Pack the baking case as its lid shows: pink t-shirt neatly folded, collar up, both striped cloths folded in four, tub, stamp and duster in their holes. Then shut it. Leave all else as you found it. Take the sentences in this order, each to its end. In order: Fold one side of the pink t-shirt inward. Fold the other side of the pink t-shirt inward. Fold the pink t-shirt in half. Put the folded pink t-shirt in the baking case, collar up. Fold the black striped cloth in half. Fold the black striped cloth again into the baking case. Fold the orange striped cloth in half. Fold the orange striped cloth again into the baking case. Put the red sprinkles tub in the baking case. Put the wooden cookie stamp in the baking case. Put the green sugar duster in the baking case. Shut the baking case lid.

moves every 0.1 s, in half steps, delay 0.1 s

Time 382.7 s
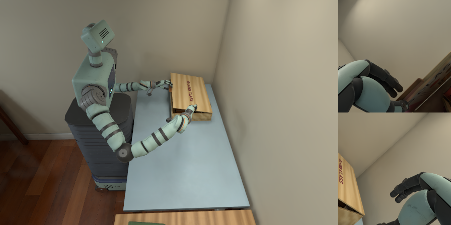C544 R537692448531581550543441569048t512509604i518569605m504569606e452694383 L507723550584554504446584498015t513475604i518447606m504447605e389734567

L497518500499500502500t500499499m500499500
L497516500i500499500
L497512500
hold
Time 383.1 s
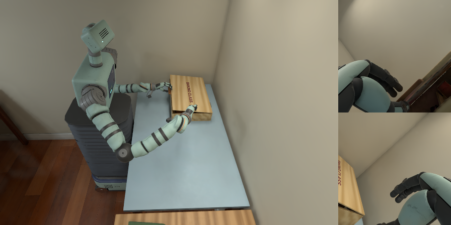C544 R537692449531581550543442569048t512509604i518569605m504569606e452694383 L507728550583555504445583497018t513476604i518446606m504446605e387734563

hold
Lt501497500
hold
L497498500
L496502502500500503500
L496504502t501498500
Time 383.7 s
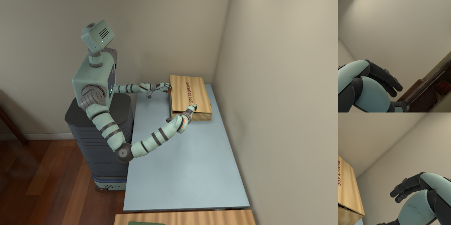C544 R537692448531581550543441569048t512509604i518569605m504569606e452694383 L507729550583556504444583497018t513476604i518446606m504446605e386734562

L497506500
L497508500
L497508500i500499499m500499500
L497508500500500503500t500498499i500499500
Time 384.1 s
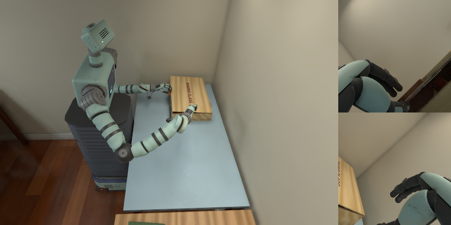C544 R537692448531581550543442569048t512509604i518569605m504569606e452694383 L507731550582556504444583497019t513477605i518446606m504446605e386734562

L497508500
L497508500m500499500
L497508500
L497508500
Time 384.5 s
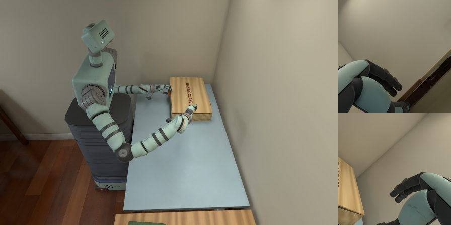C544 R537692449531581550543442569048t512509604i518569605m504569606e452694383 L507734550582558504443582498020t513477604i518444606m504445605e385734561

L497508500t500499499
L497506500i500499499
L498504503t500499500i500499500
L499504502
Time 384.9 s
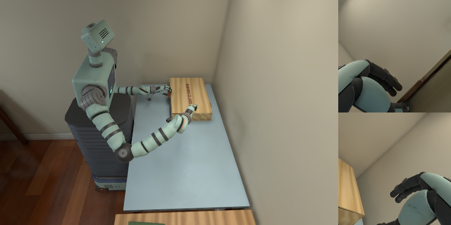C544 R537692448531581550543441569048t512509604i518569605m504569606e452694383 L507736550582557504443582498021t513478604i518444605m504444605e385734558

L499504502
L499504502m500499500
L497504500
L497504500t500501500
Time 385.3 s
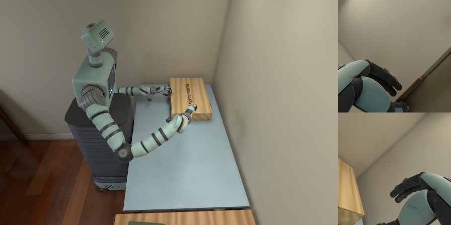C544 R537692448531581550543441569048t512509604i518569605m504569606e452694383 L507737550582557504443582498020t513477604i518443606m504444605e385734557

L499500502
hold
hold
L492498501t500502500i500498500m500498500
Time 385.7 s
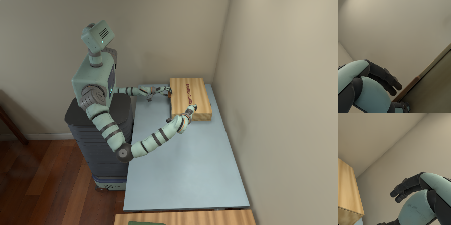C544 R537692448531581550543441569048t512509604i518569605m504569606e452694383 L507738550582558504442582498022t513478604i518443606m504443605e385734556

L483498502t500503500i500497500m500497500
L477496500t500507500i500493500m500493500
L476496499t500502500i500498500m500498500
L476496499t500506500i500494500m500494500
